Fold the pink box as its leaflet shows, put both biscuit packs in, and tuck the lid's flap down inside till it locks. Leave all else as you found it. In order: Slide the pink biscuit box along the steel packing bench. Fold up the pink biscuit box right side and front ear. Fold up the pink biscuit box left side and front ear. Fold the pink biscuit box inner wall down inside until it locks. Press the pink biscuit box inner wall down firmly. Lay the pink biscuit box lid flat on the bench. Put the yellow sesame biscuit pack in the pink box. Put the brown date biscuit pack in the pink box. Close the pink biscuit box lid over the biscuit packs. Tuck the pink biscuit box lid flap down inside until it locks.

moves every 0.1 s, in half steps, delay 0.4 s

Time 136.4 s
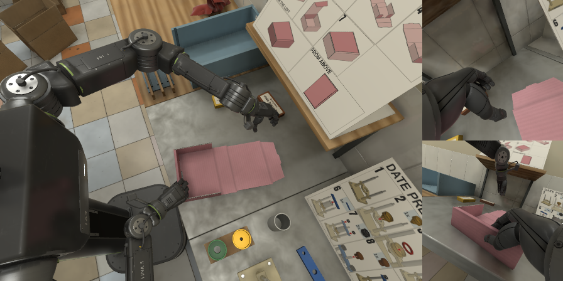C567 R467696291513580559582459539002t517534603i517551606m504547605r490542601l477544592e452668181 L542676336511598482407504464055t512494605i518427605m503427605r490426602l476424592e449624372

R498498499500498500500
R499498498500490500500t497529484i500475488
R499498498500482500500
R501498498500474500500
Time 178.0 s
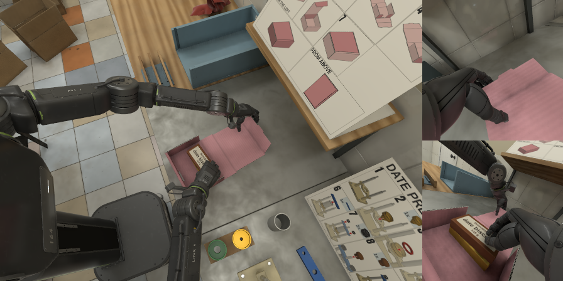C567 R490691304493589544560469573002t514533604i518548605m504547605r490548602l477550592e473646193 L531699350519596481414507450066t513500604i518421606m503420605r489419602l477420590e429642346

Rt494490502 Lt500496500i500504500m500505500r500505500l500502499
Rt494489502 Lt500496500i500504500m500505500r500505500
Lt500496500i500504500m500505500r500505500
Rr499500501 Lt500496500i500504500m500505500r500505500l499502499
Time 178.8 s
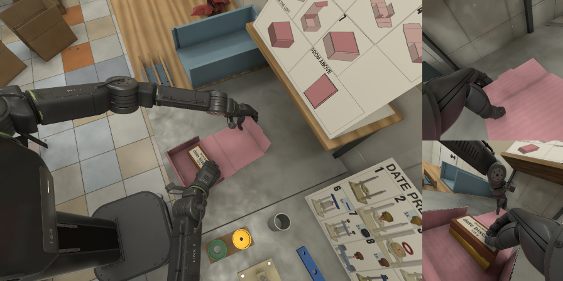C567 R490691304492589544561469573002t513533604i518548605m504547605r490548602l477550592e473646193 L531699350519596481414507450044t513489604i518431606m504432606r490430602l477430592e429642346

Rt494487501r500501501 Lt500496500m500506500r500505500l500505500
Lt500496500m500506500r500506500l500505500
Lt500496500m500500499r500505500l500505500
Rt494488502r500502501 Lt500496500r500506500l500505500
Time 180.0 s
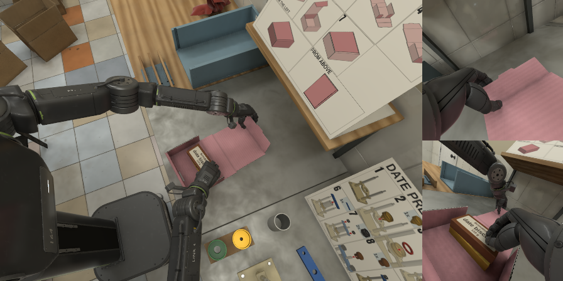C567 R490691304493589544560469573000t513535603i518544604m504546604r490548601l477550592e473646193 L531699350519596481414507450026t513475605i518431606m504441605r489445603l477448592e429642346

Rt500495501i500501500 Lt499496500
Lt500496500
Rt500495501 Lt500495500
Rt500495501r499501501 Lt500497500r500497500l499497500
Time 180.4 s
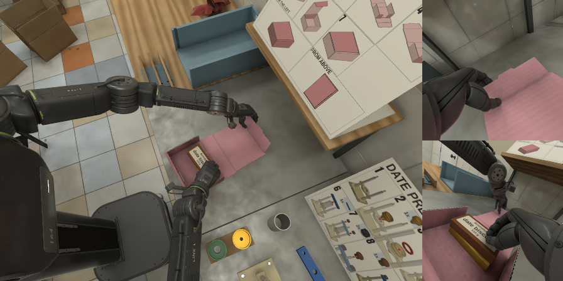C567 R490691304493589544560468573000t512535603i517547605m504547605r490548601l477550592e473646193 L531699350519596481414507450021t513470605i518431606m504441605r489445603l477455592e429642346

Rt500495502 Lt500495498i500504500m500502500l500484500
Rt499494502r499502501 Lt501491496i500507499m500504499r500499500l500486500
Lt501488495i500509499m500505499r500502499
Lt500502501i500501500m500503500r500506500l501506500
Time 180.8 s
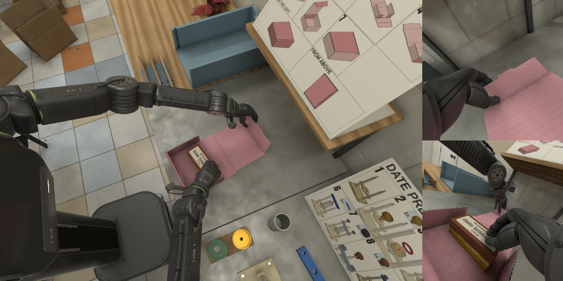C567 R490691304493589544560468573002t513533604i517548605m504548605r490547602l477550592e473646193 L531699350519596481414507450017t513466605i518431606m504441605r489445603l477456592e429642346

Rt500492502 Lt499507502i500499500m500499500r500501500l501500500
Rr499502502 Lt500503501i500501500m499500500l500499500
Rt499491502 Lt501494497i500505499m500501499
Lt501490496i500507499m500503499r500501500l500499500
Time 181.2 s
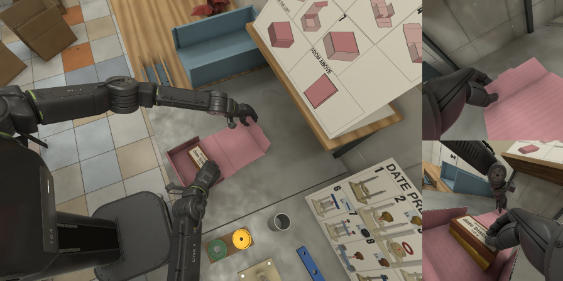C567 R490691304493589544560468573002t513533604i517548605m504548605r490548602l477550592e473646193 L531699350519596481414507450004t513458602i518437605m504444605r489443602l477442592e429642346

R500500500500500500500 Lr500501500
Rt499491502 Ll500501500
Rt499491502 Lm500502500
Rt499491502
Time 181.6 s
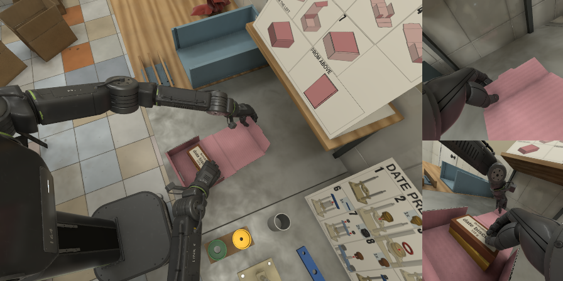C567 R490691304493589544560468573002t513533604i517548605m504548605r490547602l477550592e473646193 L531699350519596481414507450007t513461603i518438605m503444605r489444602l477443592e429642346

Rt499492501r500500499
Rr501499498
R497508495
R496514491499502502500
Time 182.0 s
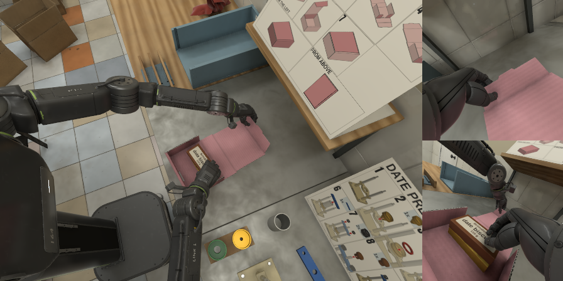C567 R491691304493589544560468573004t513531605i517548605m504548605r489549604l477550592e473646193 L532699350518596481414506450001t513457601i518441604m503445604r489445602l477443592e429642346

R496516491 L496494499
L495490497501500498500m500502499
R498514494t498490503r500499500 L493480496504500493500
R499514496499500502500t497490503 L492472494507500488500
Rt497489503r500498500 L487456491510500483500
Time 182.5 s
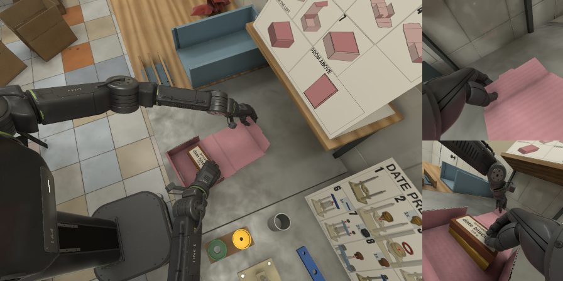C567 R490691304493589545560468573003t514532604i517548605m504548605r490549602l477550592e473646193 L532699350518596481414507450001t513457601i518441604m503445605r489445602l477444592e429642347

Rr499497500 L480442489514500476500
Rt496487502 L471428483517500469500
Rr499496500 L463420477519500464500m500503499
R499514496t496487502r500496500 L453416471519500464500r500501500
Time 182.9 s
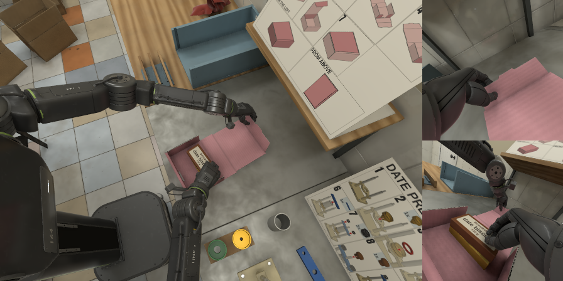C567 R490691303493589545560468573001t514534604i517548605m504548605r490550602l477550592e473647193 L531696349522596483414512450000t513457601i518442604m503445605r489445602l477444592e427642349

Rt496487502 L446416467521500463500
Rt496487502 L438420462521500463500t501497499r500503499e436520531
Rr500497500 L431426458519500464500l500501500
Rt495487502 L424434454520500466500
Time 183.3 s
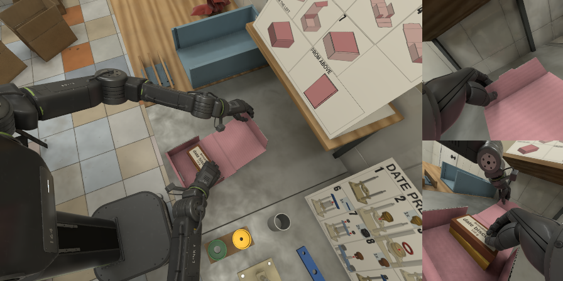C567 R490691303492589545560468573002t513533604i517548605m504548605r489549602l477550592e473646193 L526684347539592493418531452000t513456601i518442604m503445605r489445603l477444592e418645357

L419440451518500466500
L416450448518500466500t500496498m501504499
Rt495487503 L413458446518500466500i500502500e441526505
L411468445519500468500
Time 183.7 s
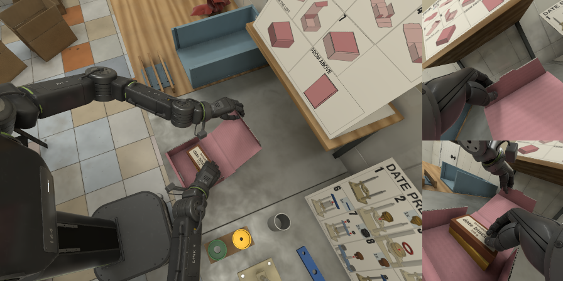C567 R490691303493589545560468573003t513532604i517548605m504548605r489548602l477550592e473646193 L517670341557582504427553457000t514456601i518443604m503445605r489445602l477444592e407649362

Rr500497499 L409478445519502468500
Rt495486502 L409488445517502471500t501495498i500501500
L411496445516500473500e446528490
Rt495485501 L418504449512500476500
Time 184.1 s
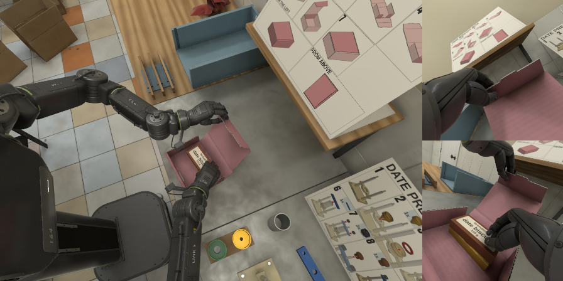C567 R490691303493589545560468573003t513532604i517548605m504548605r489548603l477550592e473646193 L503661333572568512439571464000t513457602i518444604m504445605r489445602l477444592e397653364

L428508455511500480500l500501500
Rt494485501 L446514467509500485500t501494498
Rt494485502r501498499 L465518476508500490500
L482530486
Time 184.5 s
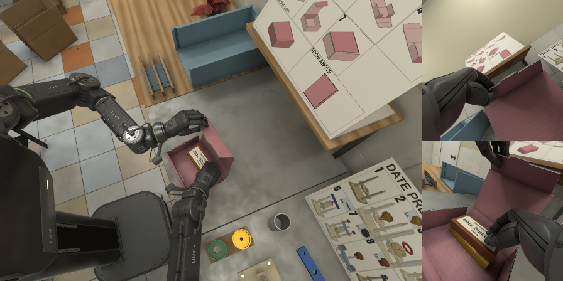C567 R490691303492589545560469573002t513533605i517548605m504548605r489548602l477550592e473646193 L488658325582554518452583472000t513457602i518444604m504445605r489445602l477444592e387658363

L494542493503500495500t501493497m499505498
L501548498r501503499
Rr500499500 L504550501501500502500m500507498
L521534511496500509500m500508498r501504499e510500499
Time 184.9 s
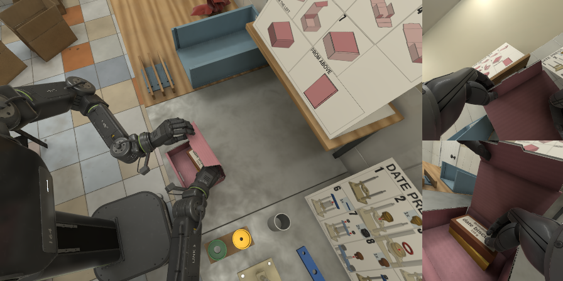C567 R490691303492589544560469573003t513532604i517548605m504548605r490547602l477550592e473646193 L479660319587544521460589477000t513457602i518444604m504444605r489444602l477445592e380661361

L543506524491500515500m500509498e527490509
L565482535489500520500e541480516
Rt493485503 L575470542487500522500e550474518
Rr499500501 L580472545484500527500e554468517
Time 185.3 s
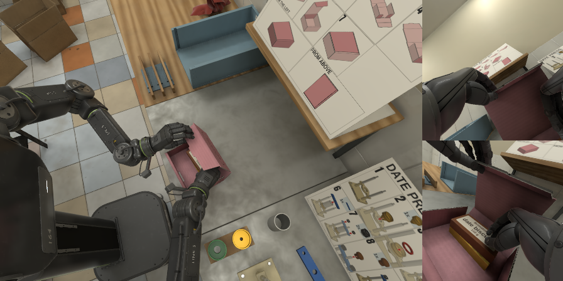C567 R490691303492589545560469573003t513532604i517548605m504548605r490547601l477550592e473646193 L479666319588543521462590478002t513458603i518444605m503443605r489443603l477445592e379663360

L583478547483500529500e558466516
Rt493484502 L585488548480500534500e561464513
L586496550480500534500e563462510
L566498538482500527500e552468507
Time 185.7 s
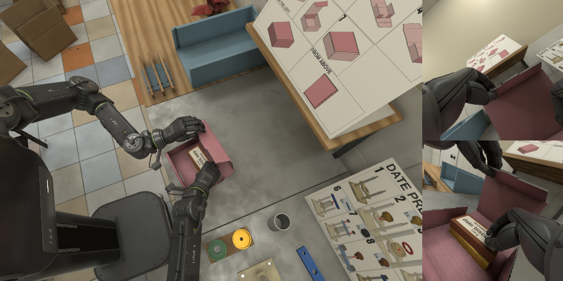C567 R490691303492589544561469573002t513533604i517548605m504548605r490547602l477550592e473646193 L491663326582555518451582472000t513457602i518444604m503445605r490444602l477445592e387659362

Rr500501500 L539498521490500517500
Li500502500l500501500
hold
Rt493483501 L500500500i500503499
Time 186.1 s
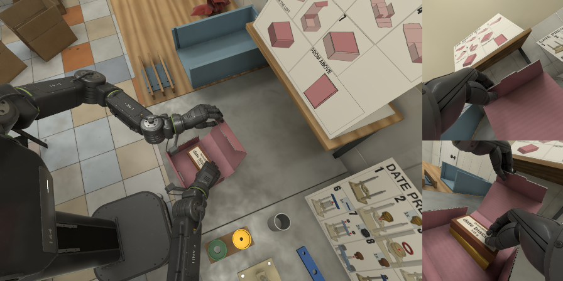C567 R490691303492589545560469573003t513532604i517548605m504548605r489547602l477550592e473646193 L504662334570570511437568463000t513456602i518444605m503445605r490445602l477445592e396653364

Lt502494498
Rr500501501
hold
Lt500498499i500501500m500502499
R499514496r500503502 Lt500501500i500500501m500500499r500499500
Rt493485503 Li500499500m500499500l500499500
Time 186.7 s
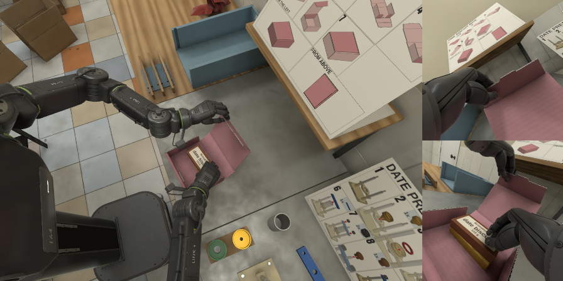C567 R490691303492589544561469573004t513531603i517548605m504548605r490547601l477550592e473646193 L506662335568573509435566462000t514456602i518444604m503446605r490445602l477446592e398652365

Lt500502500i500498500m500498500r500498500l500498500
Lt500503500i500498500m500498500r500497500l500496500
Rt494485502 Lt500505500i500496500m500496500r500496500l500495500
Rt494485502 Lt499519502i500490501m500491500r500491500l500491500
Lt499526502i500484500m500487500r500489500l500487500
Rr499503501 Lt499529502i500481500m500484500r500487501l500484499
Lt500526501i500482500m501483500r500483500l500484498
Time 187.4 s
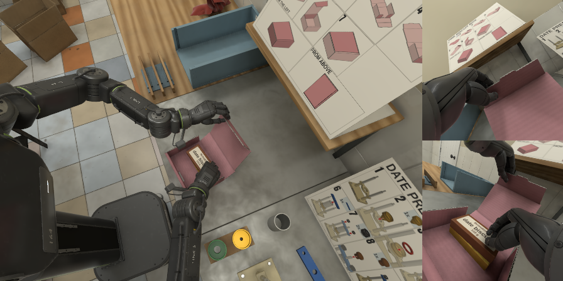C567 R490691303492589544561469573003t513532604i517548605m504548605r490548602l477550592e473646193 L506662335568573509435566462004t514459602i518441605m503443605r490442602l477444592e398652364

Lt500523500i500485499m501482500r500481500l500485496
Lt500521499m500485500r500486499l500487495
Lt500515498i500496499r500491499
Lr500495499
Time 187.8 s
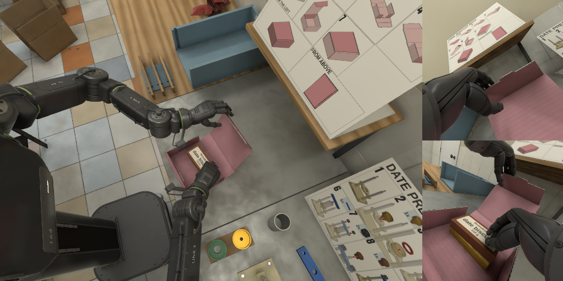C567 R490691303492589544561469573003t512532604i517548605m504548605r490548602l477550592e473646193 L506662335568573509435566462047t513485605i518423606m503428606r490429603l477428592e398652364

Lr500497500
Rt495485502
R499514498
hold
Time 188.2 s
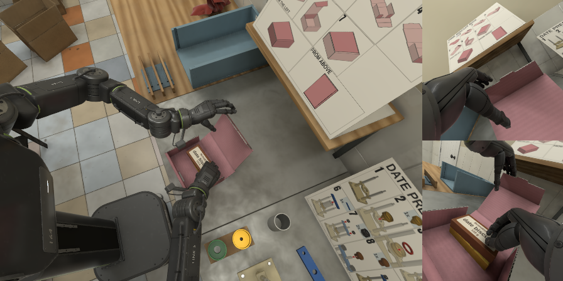C567 R490691303492589544561469573003t512532604i517548605m504548605r489548602l477550592e473646193 L506662335568573509435566462080t513510604i518411604m503410606r490411602l477413586e398652364

R499504498
R499492498r500502500
R495476495499500498500 L500498500
R487462491503500495500t496487502r500499500
R461462484509500487500t498493501r500498500
R431472473515500478500t503508499 L497496497498502501500
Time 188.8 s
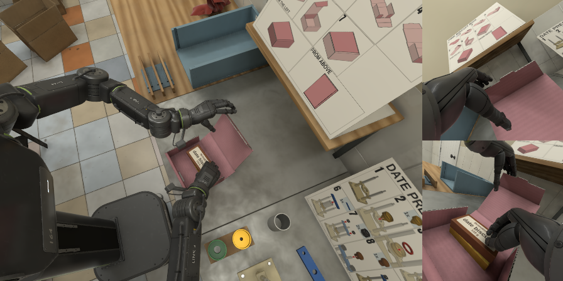C567 R490691303492589544561469573004t512531604i517548605m504548605r489549603l477550592e473646193 L506662335568573509435566462080t513510603i518411604m503410606r490410602l477413586e398652364

R404488465519500468500t504512499e430568446 L500496494491508506500
R388498459523500463500t504512498e408580441 L503496489482518511500
R382506459523500463500 L507496486475524517500
R381514457523500463500 L509496485472528518500
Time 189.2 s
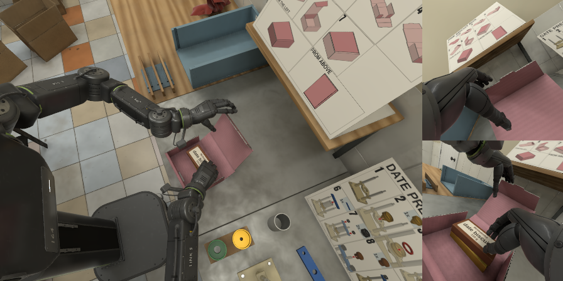C567 R487686302496589546559465572017t508518606i517548605m504548605r489549603l477550592e473646190 L506662335568573509435566462080t513510603i518411604m503410606r490410602l477413586e398652365

R399532462517500471500 L509494485470528518500
R426558470512500482500 L508494483470528518500
R461570484506500492500 L508494483472528518500
R488572495e451526501 L509496485472528518500
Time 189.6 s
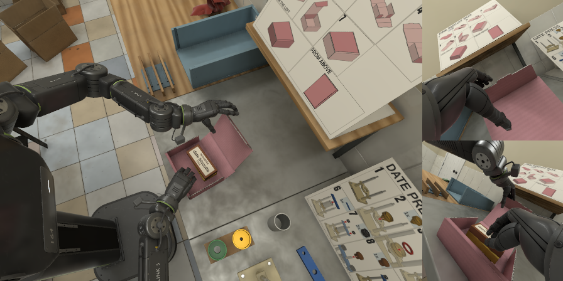C567 R470685296513582556550445567005t512530604i517548605m504548605r489548602l477550592e459658181 L507662333563578495427557463080t513511603i518411604m503410606r490410602l477413586e398649367

R507556504 L508496490477522514500
R517536508
R515518509
hold
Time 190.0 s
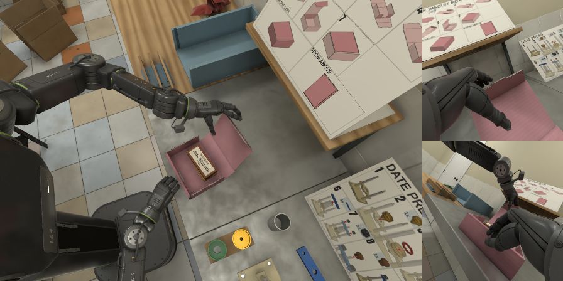C567 R459694291522576562544436563004t512531604i517548605m504548605r489548602l477550592e441668175 L508662329552581473416543467080t513511603i518411604m503410606r490410602l477413586e399643370

R502502501
Rr500501500
hold
hold
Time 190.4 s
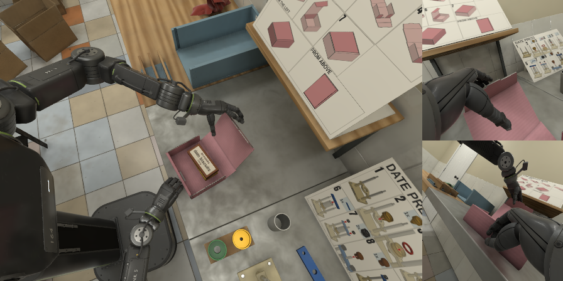C567 R461700293522576562544436563004t512531604i517548605m504548605r489548602l477550592e438670176 L509661328545581462411536471080t513511603i518411604m503410606r490410602l477413586e401638372

hold
L508518506497498511500
Rr500502500 L515538510492498525500
L512556507489498530500
L495558497491498527500
L473536482495498520500
Rr500502501 L451510471497500513500e484496510
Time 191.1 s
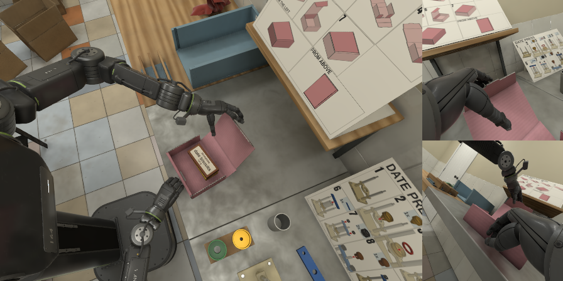C567 R461700293522576562544436563004t512531604i517548605m504548605r489548602l477550592e438670177 L510663329543582462411533470080t513511603i518411604m503410606r490410602l477413586e403637371

L436484463
L429474457m501502500
L424472454i499503501
L421476451i498504501
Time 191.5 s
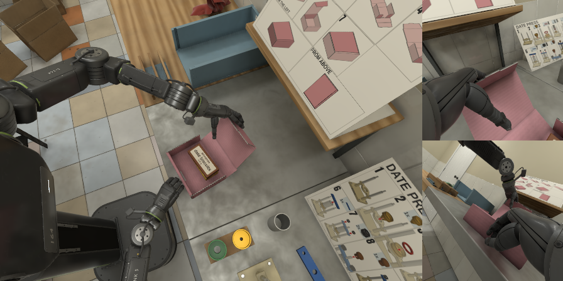C567 R461700293522576562544436563004t512531604i517548605m504548605r490548601l477550592e438670177 L509671329532585458407519468080t513511603i518410604m503410606r490410602l477412586e404637371

L421484451
L419494451i499502501
Rr499501501 L419504451
L419512451e468512502
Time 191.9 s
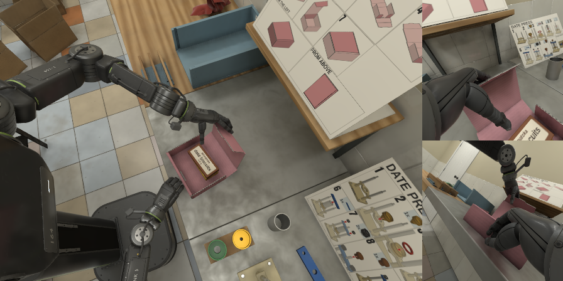C567 R461700293522576562544436563004t512531604i517548605m504548605r490548602l477550592e439671177 L497667321530586458407516468080t513511603i518410604m504411605r490410602l477412586e398637374

L421524451e469516500
L425532451
L428544455
L435546459i501500500
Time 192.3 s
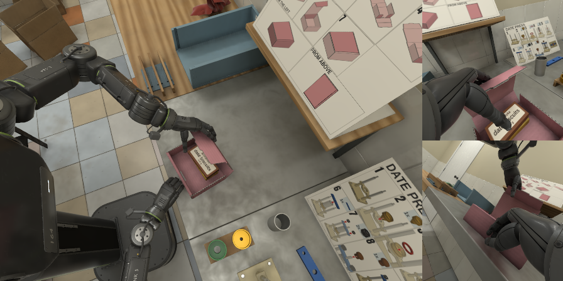C567 R461700293522576562544436563004t512531604i517548605m504548605r490548602l477550592e439671177 L485666314529586458407516468080t513511603i517411604m504411605r490410602l477412586e393638375

L455536470i501499500m499500500
hold
Rr500500499
L498502499i500499500
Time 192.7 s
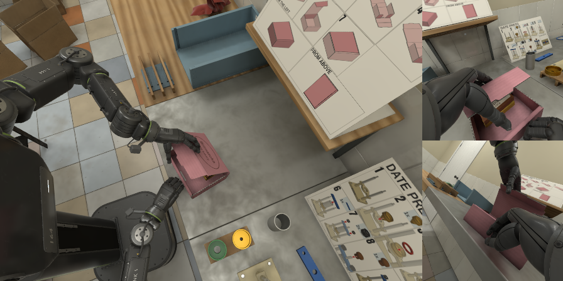C567 R461700293522576562544436563004t512531604i517548605m504548605r489549603l477550592e439671177 L471672306529586458407516468080t513511603i517412605m504410605r490410602l477412586e386643374

hold
Lr500501500
hold
Rr500501501 L500498500499500502500t500497501i500505501m500503500l500501501
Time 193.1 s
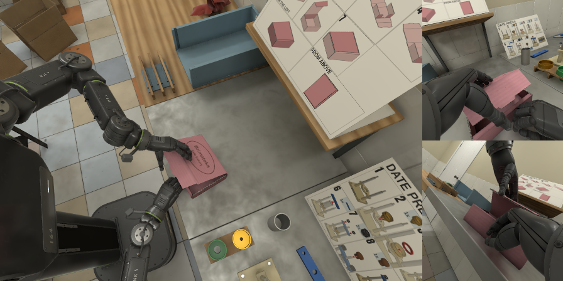C567 R461700293522576562544436563004t512531604i517548605m504548605r489548602l477550592e439671177 L467675303529586457407516468080t513511603i518412605m503410605r490409602l477412586e384645373

L510498506496500509500t500492501i500511501m500508500l500505503
L522496513493500520500t500489501i500514501m500512500l500508504
L532494520491500527500t500488500i500512500m500499500l500509504
L535492522491500527500t500488500i500510500l500509503
L527496518496500516500t500498500i500505500l500509502
L518502514500500500500t500497501i499500500m500505500l500503501
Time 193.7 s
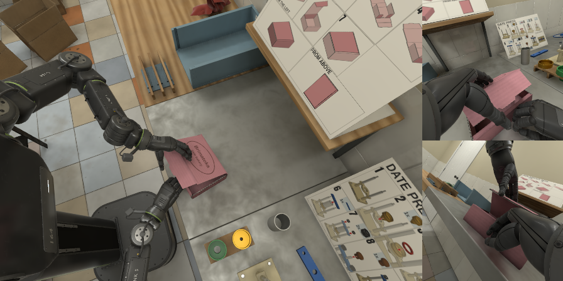C567 R461700293522576562544436563004t512531604i517548605m504548605r489548602l477550592e439671177 L468676304527586456406513468076t513506604i518419605m503414605r490410602l477415587e386644374

L511514510506500482500t500493501i499501500m500508500r500501500
L508524508509498471500t500492500
Rr501500500 L503530503512498466500i500502500m500504500e469528492
Rr501500500 L496534499514500465500t499495500i500503500m500503500r500501500l500502500
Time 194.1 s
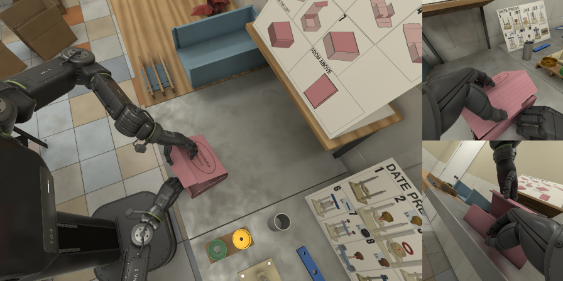C567 R461700293522576562544436563004t512531604i517548605m504548605r489548602l477550592e439671177 L472675307515587452405499468063t513497604i518429605m503412605r490410602l477425591e390641374

Rr500500499 L488534495514500465500t499495500i500505500m500504500l500504500
Rr499500500 L483534492512500466500t499494500i500505500m500504500
L483532490510500468500r500501500l500503500
L483530490509500473500t499494500i500504500m500502500
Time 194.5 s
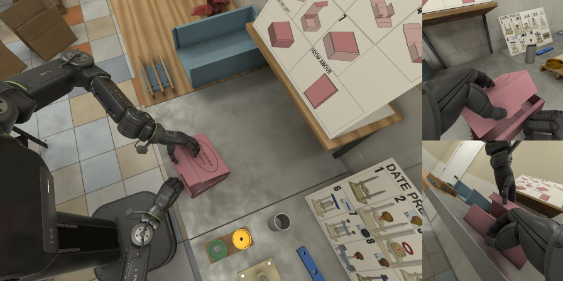C567 R461700293522576562544436563004t512531604i517548605m504548605r490548602l477550592e439671177 L475678308527586456406512467056t514493605i517429605m503420605r490411602l477425591e387644373

L487522491506500482500t499494500i500504500m500503500l500503500
Lt500494499i500504499m500503500r500501500l500502500
Li500505499m500503500
Lt500496499i500505500m500504500l500502500
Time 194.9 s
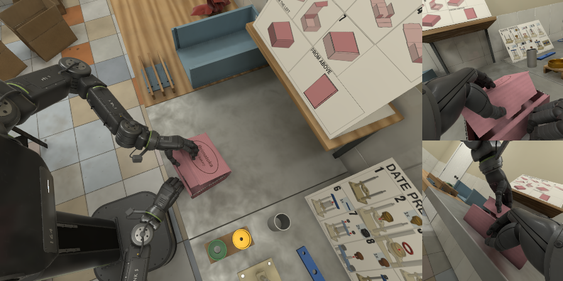C567 R461700293522576562544436563004t512531604i517548605m504548605r489548602l477550592e439670177 L473684308544582463411534469048t514490605i518432605m503424605r490412602l477429591e379651370

L498500499t500496500i500504500m500504500r500501500
Lt500498500
Rr501500500 Lt500499500m500503500l500502500
Lt499501500
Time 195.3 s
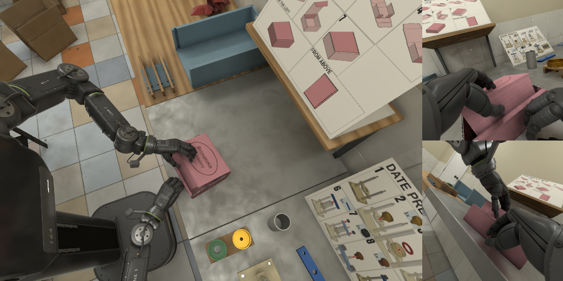C567 R461700293522576562544436563004t512531604i517548605m504548605r489548602l477550592e438670177 L472686307549579464413540470040t514485604i518436605m503426605r490413602l477431591e377653369

R495490495t500494500i500506500m500506500r501507500l500506500 L499500496499500504500i500501500m500501500l500501500
R486476487500498500500t500488500i500512500m500512500r500508500l499510500 L497498490495498514500t500499500i500499500m500499500l500499500
R487464481499502504500t500483500i500516500m500515500r500512500l500512500 L496498486492498523500t501500500r500499500l500498500
R493462483498510509500t500483500i500516500m500516500r500514500l500515500 L494498485489498530500t501502500i500497500m500498500r500498500l500498500
